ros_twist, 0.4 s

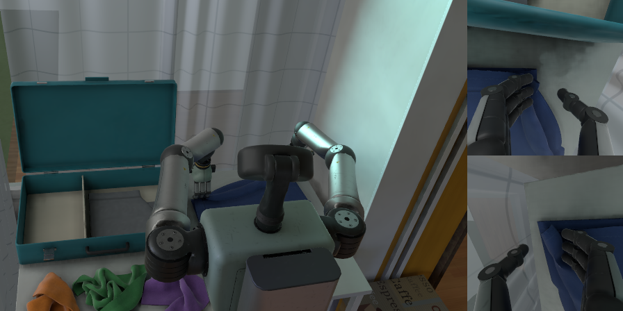R 793 -408 44, 40 -1 -92, -92 -1 -40, 55, tips 0 -37 145, 23 35 147, 0 36 147, -23 35 147. L 696 -8 42, 14 -2 -99, 99 2 14, 39, tips 0 30 145, 23 -28 147, 0 -27 146, -23 -28 147. Base. Camera -726 416 1320, 75 -29 -59, -27 -96 13

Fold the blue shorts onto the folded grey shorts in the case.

right_twist: {linear: {x: 0.008, y: 0.000, z: 0.002}, angular: {x: 0.00, y: -0.02, z: 0.00}}
right_gripper: {position: 0.056}
right_thumb: {thumb_x: 0.000, thumb_y: 0.000, thumb_z: 0.000}
right_index: {index_x: 0.000, index_y: 0.000, index_z: 0.000}
right_middle: {middle_x: 0.000, middle_y: 0.000, middle_z: 0.000}
right_ring: {ring_x: 0.000, ring_y: 0.000, ring_z: 0.000}
left_twist: {linear: {x: 0.003, y: 0.000, z: 0.001}, angular: {x: 0.01, y: -0.03, z: 0.00}}
left_gripper: {position: 0.039}
left_thumb: {thumb_x: 0.000, thumb_y: 0.000, thumb_z: 0.000}
left_index: {index_x: 0.000, index_y: 0.000, index_z: 0.000}
left_middle: {middle_x: 0.000, middle_y: 0.000, middle_z: 0.000}
left_ring: {ring_x: 0.000, ring_y: 0.000, ring_z: 0.000}
cmd_vel: {linear: {x: 0.000, y: 0.000}, angular: {z: 0.000}}
